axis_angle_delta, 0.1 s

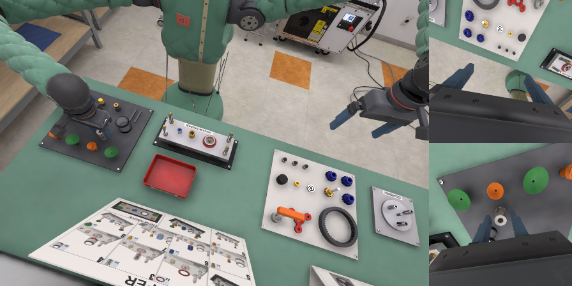R 725 -206 38, 0 0 -100, -16 -99 0, 40. L 688 532 273, 0 0 -100, 0 -100 0, 110. Base. Camera 1011 140 678, -45 6 -89, -14 98 13

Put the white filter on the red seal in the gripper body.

right position: 0.0 0.0 0.0; gripper: 1.1
left position: 0.0 0.0 0.0; rotation: 0.91 0.42 0.04 0.1
base: 0.0 0.0 0.0
